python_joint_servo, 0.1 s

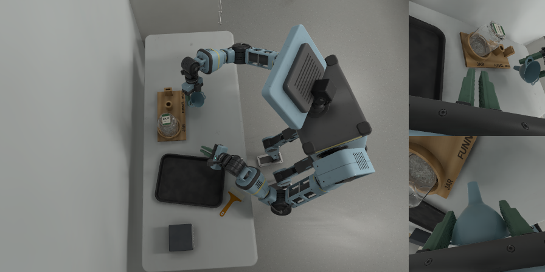R joints 66 48 -24 91 -99 98 80, 531 -332 139, 6 44 -90, -82 -49 -29, 71. L joints 59 10 -36 109 -143 67 28, 555 -37 186, 52 -69 -50, -52 -72 46, 8. Torso joints 409. Base. Camera 649 393 1562, -8 -34 -94, -97 25 -1
right.servo_j([1.159, 0.832, -0.421, 1.591, -1.735, 1.719, 1.401])
right.gripper.move(0.071)
left.servo_j([1.033, 0.177, -0.628, 1.899, -2.498, 1.163, 0.495])
left.gripper.move(0.008)
torso.move(0.409)
base.move(0.000, 0.000, 0.000)

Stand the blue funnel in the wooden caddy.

right.servo_j([1.190, 0.801, -0.399, 1.489, -1.713, 1.705, 1.474])
right.gripper.move(0.061)
left.gripper.move(0.009)
